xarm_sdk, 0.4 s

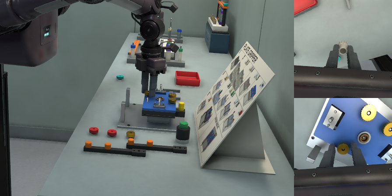R 486 -23 84, 0 0 -100, 66 -75 0, 33. L 441 305 183, 0 0 -100, -35 -94 0, 17. Base. Camera 653 -1411 525, -12 94 -32, 99 14 6
right.set_servo_cartesian([485.5, -23.1, 83.7, 180.0, -0.1, 41.6])
right.set_gripper_position(258)
left.set_servo_cartesian([441.0, 305.0, 182.5, 179.8, 0.1, -20.4])
left.set_gripper_position(134)
base.move(0.0, 0.0, 0.0)

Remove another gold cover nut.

right.set_servo_cartesian([486.0, -23.3, 83.0, 180.0, -0.1, 41.8])
right.set_gripper_position(3)
left.set_servo_cartesian([441.2, 304.8, 182.6, 179.9, 0.1, -20.4])
left.set_gripper_position(0)
